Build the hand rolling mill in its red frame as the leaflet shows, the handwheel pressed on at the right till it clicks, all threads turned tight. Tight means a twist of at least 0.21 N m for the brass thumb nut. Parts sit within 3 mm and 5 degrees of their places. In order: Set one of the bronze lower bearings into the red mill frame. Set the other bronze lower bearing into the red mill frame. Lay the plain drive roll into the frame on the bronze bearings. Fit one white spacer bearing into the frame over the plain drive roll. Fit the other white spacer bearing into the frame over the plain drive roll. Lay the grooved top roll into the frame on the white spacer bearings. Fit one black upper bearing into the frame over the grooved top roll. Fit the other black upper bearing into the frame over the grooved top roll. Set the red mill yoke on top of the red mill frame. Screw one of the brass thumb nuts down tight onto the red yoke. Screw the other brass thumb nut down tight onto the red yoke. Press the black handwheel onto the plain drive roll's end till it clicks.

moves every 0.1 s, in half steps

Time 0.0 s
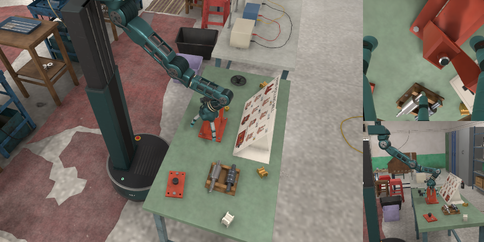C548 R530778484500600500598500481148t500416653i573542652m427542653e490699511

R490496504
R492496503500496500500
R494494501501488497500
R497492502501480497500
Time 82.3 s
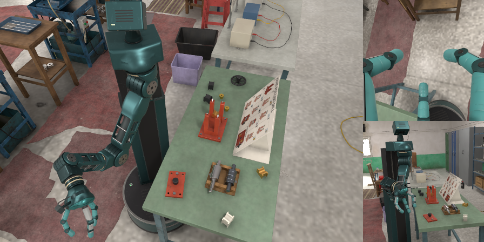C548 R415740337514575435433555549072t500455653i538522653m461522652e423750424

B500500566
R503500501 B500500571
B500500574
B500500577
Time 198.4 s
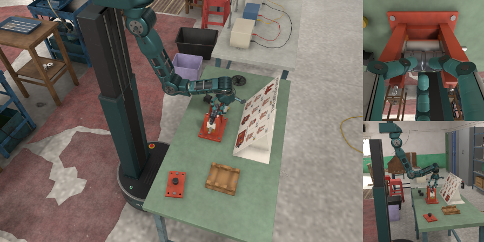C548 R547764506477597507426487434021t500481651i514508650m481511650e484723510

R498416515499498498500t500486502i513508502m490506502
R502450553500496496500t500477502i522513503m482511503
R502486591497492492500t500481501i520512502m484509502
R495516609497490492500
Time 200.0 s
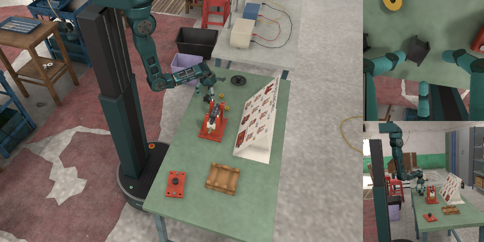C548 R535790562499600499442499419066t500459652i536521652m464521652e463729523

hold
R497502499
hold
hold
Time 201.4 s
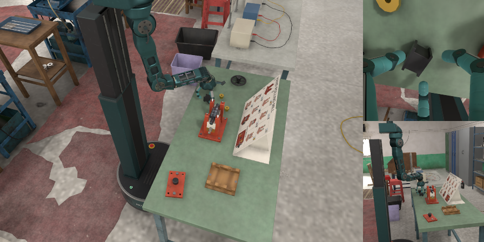C548 R536797562500600500442500418066t500459652i536521652m464521652e463729523

R498518501
hold
hold
Rt500502500i498499500m502499500
Rt500504500i496498500m504498500
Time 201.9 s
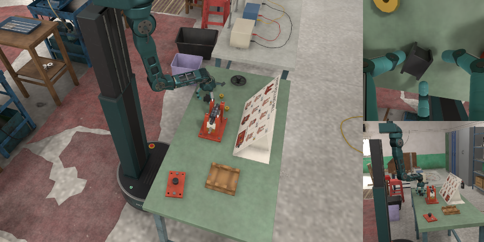C548 R536799562500600500442500418064t500460652i535520652m465520652e463729523

Rt500504500
Rt500504500i496498500m504498500
Rt500504500i496498500m504498500
Rt500499500i496498500m504498500
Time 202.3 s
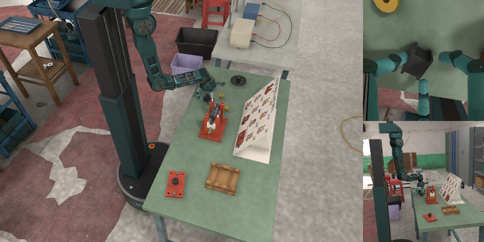C548 R536799562500600500442500418054t500464652i531518652m470517652e463729523

Rt500499500i496498500m504498500
Ri496498500m504498500
Ri496498500m504498500
Ri496498500m504498500
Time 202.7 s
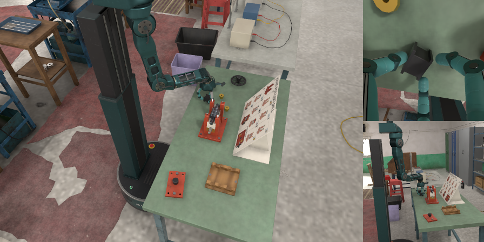C548 R536799562500600500442500418048t500462652i526515652m474515652e463729523

Ri496498500m504498500
Ri496498500m504498500
Ri496498500m504498500
Ri496498500m504498500
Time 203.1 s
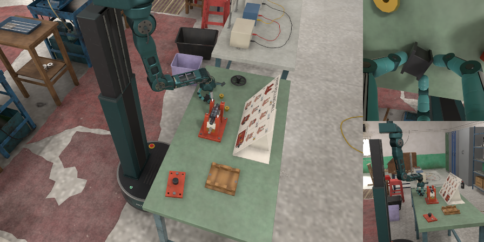C548 R536799562500600500442500418042t500462652i522513652m478512652e463729523

Ri496498500m504498500
Ri496498500m504498500
Ri496498500m504498500
Ri495497500m501500500
Ri495497500m499500500
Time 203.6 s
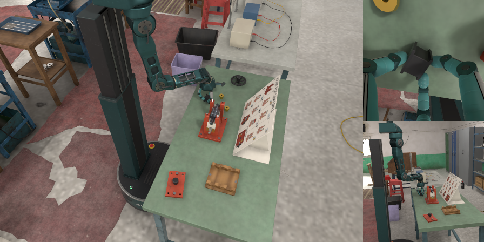C548 R536799562500600500442500418036t500462652i518510653m482510653e463729523

Ri495497500
Rt500501500i498499499m502499499
Rt500505499i494497497m507496498
Rt500509498i491495494m511494495
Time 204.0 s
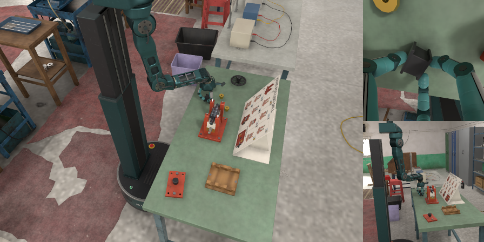C548 R536799562500600500442500418034t500462652i516509653m483510652e463729523

Rt500510497i490494494m510494495
Rt500510497m508495496
Rt500510498i494496498m505497498
Ri495496498m504497498
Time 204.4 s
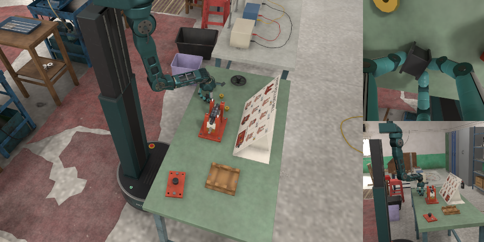C548 R536799562500600500442500418028t500462652i512507651m487508651e463729523

Ri495496498m504496498
Ri495495497m504496498
R498498501t500513496i493494496m506495497
R498480501t500517495i489491493m510492494
R497458499500498500500i489490493m510491494
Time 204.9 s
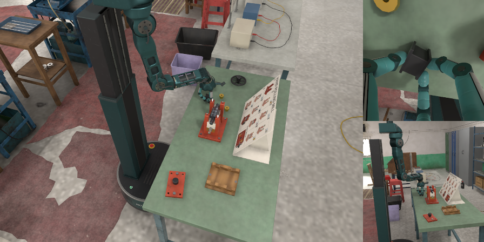C548 R536797562500600500442500418027t500462653i512507651m488507651e463729523

R499434491500494500500t500518494i490490493m509492494
R501416478500492500500t500517495i487492492m512493493
R506406464502490499500
R507408451500488500500
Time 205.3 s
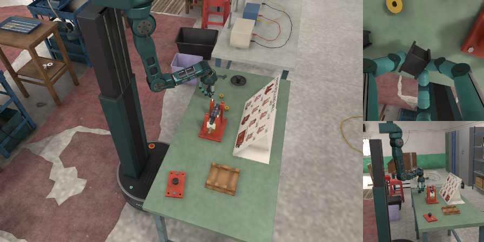C548 R537781557501600500447500415023t500461653i509505650m491505649e462729522

R510414440499488498500
R511420434499488498500
R514424428500488500500
R514428423500488500500
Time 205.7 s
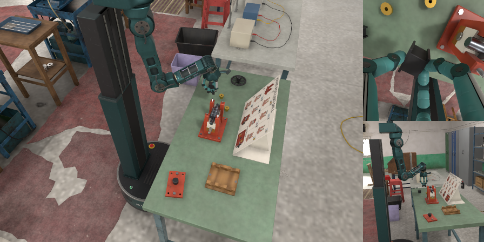C548 R539764544502600500455501411023t500461653i508505650m491505649e466728521

R515436418500490500500
R515442413500490500500
R515454413500488500500
R513470422499490498500
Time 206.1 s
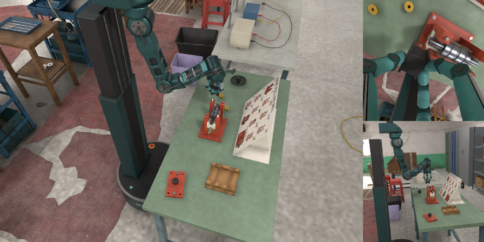C548 R543752526502600501462502407022t500461653i508505650m492505649e476726517

R509494443499492498500
R505512466
R500514486498498501500
hold
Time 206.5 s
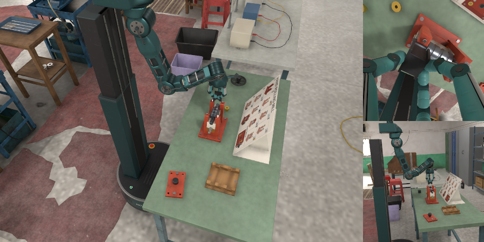C548 R545752517502600500466501406022t500461653i508505650m492505649e478726514

hold
R496498500
R496500500
R496506498504498500500
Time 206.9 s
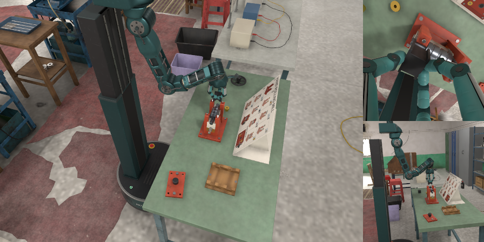C548 R545753517502600500466501406022t500461653i508505650m492505649e478726514

R496514498507498500500
R495516496506498501500
R495516496506498501500
hold
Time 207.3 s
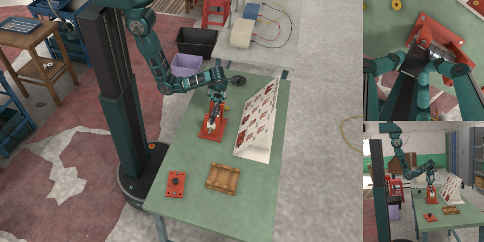C548 R544756516501600505467505406022t500461653i508505650m492505649e477726513

R497502499
hold
hold
R497506502501500497500
R497512502500500496500
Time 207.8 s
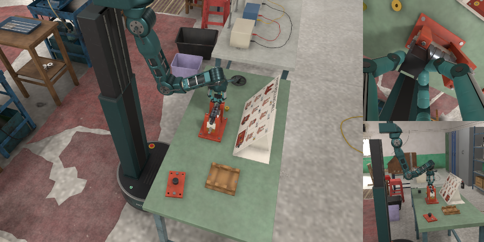C548 R545758516502600505467505406022t500461653i508505650m492505649e477726513

R496516500
R498516501
R498518501
R497518502
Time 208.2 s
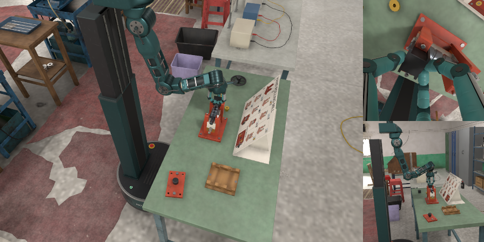C548 R545761516503600504467505406022t500461653i508505650m492505649e475726514

R496520500
R496522500
R497524499
R498522501
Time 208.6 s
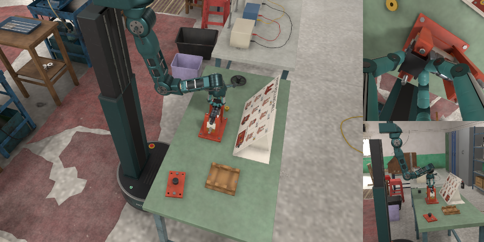C548 R545767516503600505467505406022t500461653i508505650m492505649e473727514

R497514502
hold
hold
R496502500t500509498i495497497m504497498
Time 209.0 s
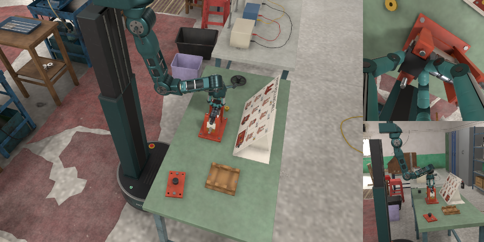C548 R545768516503600505468505406022t500460653i508505649m492505649e473727514

Rt500501500i500500501m500500501
Rt500499500i501501500m499501500
Rt500499500i502501500m498501500
Rt500499500i502501500m497501500
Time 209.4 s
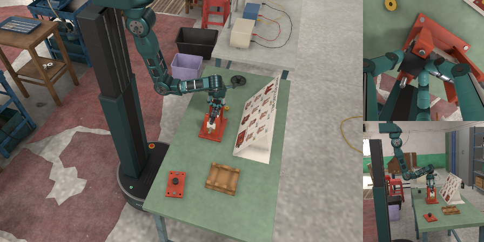C548 R544768516503600505467505406026t500457653i509505650m491505649e473727514

R498502501t500498500i503502500m497502500
Rt500493499i515508501m485509502
Rt500488499i524514502m476514503
Rt500491499i524514502m476514503
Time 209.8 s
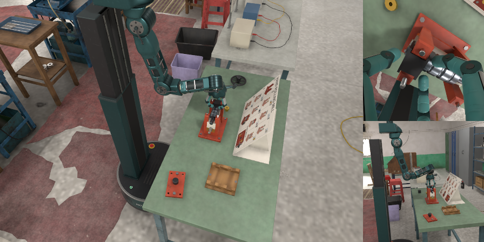C548 R544768516503600505467505406057t500449653i525515651m474515651e473727514

Rt500496500i517510502
Rt500502500
Rt500504500
Rt500505500m498501500
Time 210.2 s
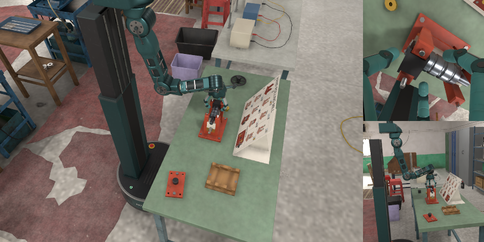C548 R544768516503600505467505406074t500449652i537522653m463521652e473727514

Rt500505500
Rt500504500
Rt500504500
R498490501t500503500
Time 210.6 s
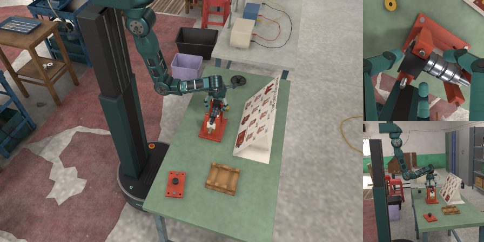C548 R544768516503600505467505406072t500454653i538522653m462522652e473727514

R498468501
R497450511500498500500i499500500
R496442531498492501500t500504499i494496499m506497499
R495460557498486501500t500502500i498499500m502499500
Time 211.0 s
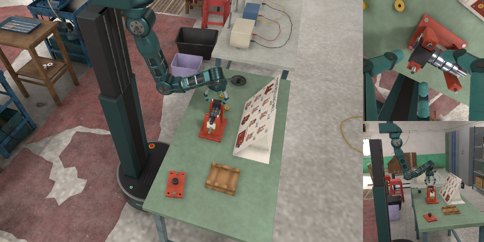C548 R544757520503600504471505404066t500457652i535520652m464521652e476726514

R494492586498482501500t500505499i495497499m505497499
R494518605498480501500t500501500i502501500m499501500
R495532609498478501500
R494538605500478500500m498501501
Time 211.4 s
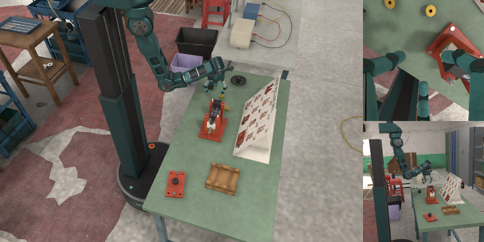C548 R544761542501600502486503401065t500459652i535520652m465520652e476726520

R495540602500480500500
R495542602500480500500
R494544600500478500500
R494548600500478500500
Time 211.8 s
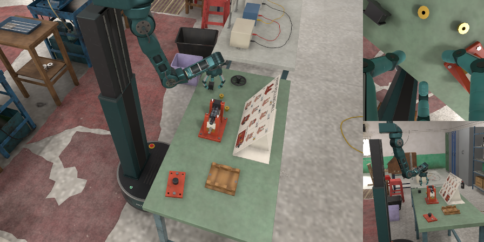C548 R543770563500600501502501400066t500459652i536521652m464521652e478725526

R495550599500478500500
R495552599501478497500
R494552597501480497500
R496554592500480500500
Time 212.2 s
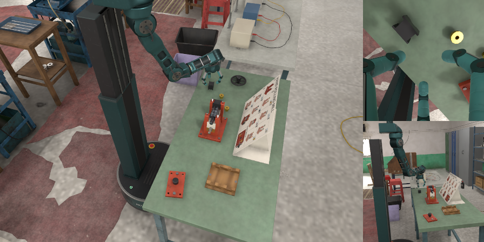C548 R542780582500600500515500401066t500459652i536521652m464521653e484722535

R495554583500480500500
R496550566502484499500
R497544544502488499500
R498530523
